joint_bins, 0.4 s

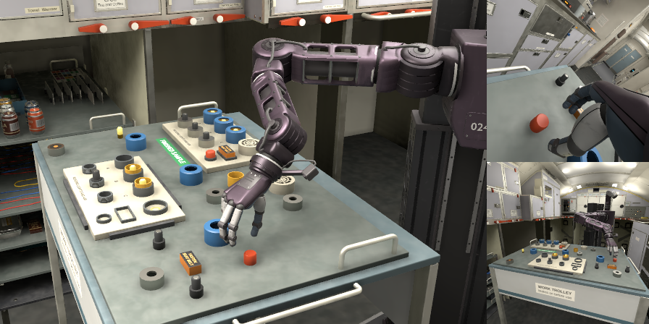R joints 71 97 -88 114 39 -55 77, 411 -488 862, 11 -10 -99, 78 -61 14, 48, tips 13 9 104, 20 69 106, 6 69 105, -9 34 55, -18 33 50. Torso joints 585. Base. Camera 1361 -347 1438, -90 -13 -41, -15 99 0

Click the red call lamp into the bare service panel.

125 122 127 127 123 135 127 153 128 128 128 128 128 128 128 128 128 128 128 128 128 128 128 128 128 128 128
